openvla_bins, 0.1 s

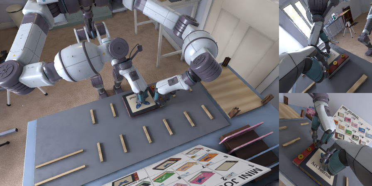R -1 20 739, 3 60 80, 50 68 -54, 0, tips 21 49 152, 33 69 154, 8 68 153. L 108 33 720, -8 61 79, 99 -6 14, 0, tips 20 -46 153, 33 -74 156, 6 -56 150. Base. Camera 1449, -3 -60 -80

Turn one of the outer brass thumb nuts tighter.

128 128 128 128 128 128 0 128 128 128 128 128 128 128 128 128 128 128 128 128 128 128 0 128 128 128 128 127 128 128 128 128 128 128 128
